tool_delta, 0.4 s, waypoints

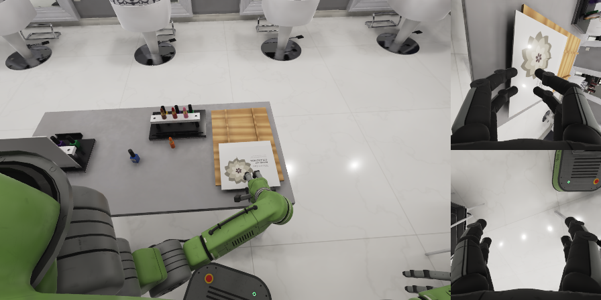R 570 687 9, 0 100 0, -96 0 27, 126, tips 18 -74 147, 18 74 147, -18 74 147, -18 -74 147. L 97 763 357, -15 75 65, -15 -66 73, 28, tips 18 22 147, 18 -22 146, -18 -22 147, -18 22 147. Base. Head 16 56. Camera 837, 0 83 56, 100 0 0

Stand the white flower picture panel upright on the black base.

R500500500i500500500m500500500r500500500 L494465525494489511501t500500500i500500500m500500500 B500500500
